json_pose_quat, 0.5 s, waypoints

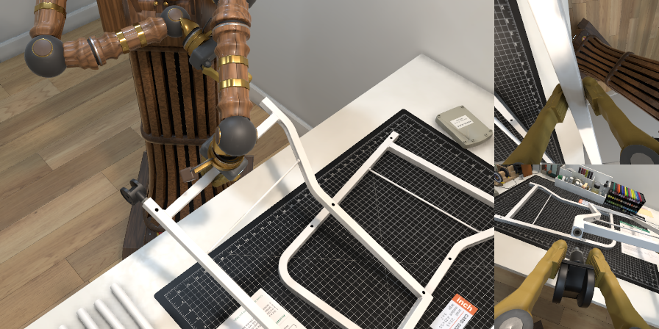R 320 200 1022, 53 75 -39, 82 -57 0, 26. L 562 158 977, -32 -25 -91, -52 -76 39, 17. Camera 1299 252 1878, -65 -2 -76, -5 100 1
{"right": {"position": [0.320, 0.200, 1.022], "rotation": [0.254, -0.739, -0.387, -0.490], "gripper": 0.026}, "left": {"position": [0.562, 0.158, 0.977], "rotation": [0.173, 0.931, -0.299, -0.116], "gripper": 0.017}}

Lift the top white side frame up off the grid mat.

{"right": {"position": [0.331, 0.221, 1.020], "rotation": [0.250, -0.743, -0.378, -0.493], "gripper": 0.000}, "left": {"position": [0.560, 0.158, 0.978], "rotation": [0.175, 0.931, -0.299, -0.118], "gripper": 0.000}}
